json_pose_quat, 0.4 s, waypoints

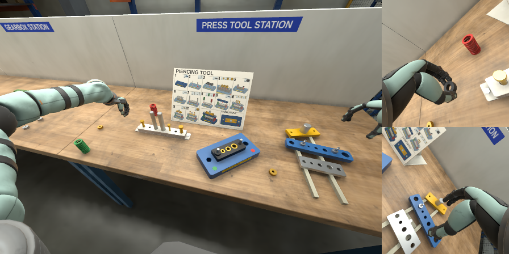R 561 -405 221, 0 1 -100, 97 26 0, 64, tips 13 1 104, 20 78 105, 6 78 105. L 607 504 106, 0 1 -100, -96 -30 0, 22, tips 13 -21 104, 20 -54 105, 6 -56 105. Base. Camera 141 17 519, 71 20 -68, 24 -97 -3
{"right": {"position": [0.561, -0.405, 0.221], "rotation": [0.003, -0.609, -0.793, -0.002], "gripper": 0.064, "thumb": [0.013, 0.001, 0.104], "index": [0.020, 0.078, 0.105], "middle": [0.006, 0.078, 0.105]}, "left": {"position": [0.607, 0.504, 0.106], "rotation": [0.004, -0.805, 0.594, 0.002], "gripper": 0.022, "thumb": [0.013, -0.021, 0.104], "index": [0.020, -0.054, 0.105], "middle": [0.006, -0.056, 0.105]}, "base": [0.000, 0.000, 0.000]}

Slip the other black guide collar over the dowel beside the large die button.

{"right": {"position": [0.562, -0.404, 0.221]}, "left": {"position": [0.608, 0.505, 0.105], "rotation": [0.003, -0.805, 0.593, 0.001], "gripper": 0.007, "thumb": [0.014, -0.033, 0.102], "index": [0.019, -0.049, 0.104], "middle": [0.006, -0.051, 0.103]}, "base": [-0.014, -0.066, 0.000]}
